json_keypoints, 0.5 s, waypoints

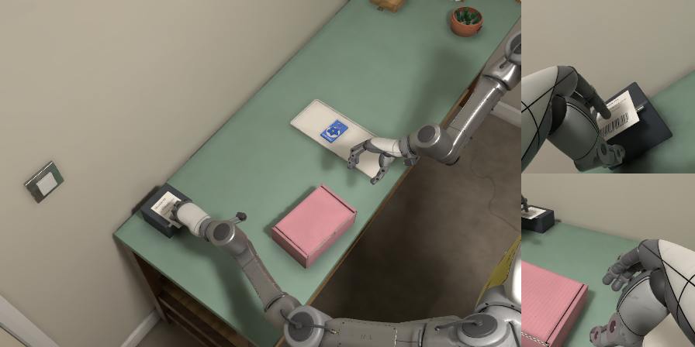R 558 -147 169, 13 41 -90, 99 -10 10, 60, tips 12 13 134, 25 89 136, 6 89 136, -11 90 132. L 919 249 81, 50 0 -87, -87 0 -50, 25, tips 14 -22 134, 16 -80 135, 6 -47 80, -11 -44 71. Base. Camera 228 713 1500, 35 -43 -83, -79 -61 -3
{"right": {"points": [541.5, -196.6, 277.3, 518.0, -143.1, 165.2, 597.2, -150.8, 173.4], "thumb": [12.4, 12.8, 134.1], "index": [24.7, 89.1, 135.6], "middle": [6.5, 89.0, 135.7], "ring": [-11.4, 89.9, 131.6]}, "left": {"points": [858.9, 248.5, 184.7, 899.4, 248.6, 69.5, 938.2, 248.7, 91.9], "thumb": [13.9, -22.3, 134.2], "index": [16.3, -79.5, 135.4], "middle": [6.4, -47.0, 80.5], "ring": [-10.6, -43.6, 71.3]}, "base": [0.0, 0.0, 0.000]}

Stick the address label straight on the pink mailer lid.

{"right": {"points": [541.7, -196.6, 277.3, 518.1, -143.1, 165.1, 597.4, -150.8, 173.4], "thumb": [12.6, 12.4, 134.1], "index": [24.6, 89.3, 135.6], "middle": [6.5, 89.2, 135.7], "ring": [-11.4, 90.2, 131.6]}, "left": {"points": [868.8, 247.4, 183.0, 909.4, 247.7, 67.9, 948.4, 247.9, 90.4], "thumb": [13.8, -22.0, 134.2], "index": [16.0, -79.7, 135.4], "middle": [6.2, -47.0, 80.3], "ring": [-10.6, -43.6, 70.6]}, "base": [-0.2, 0.0, 0.000]}
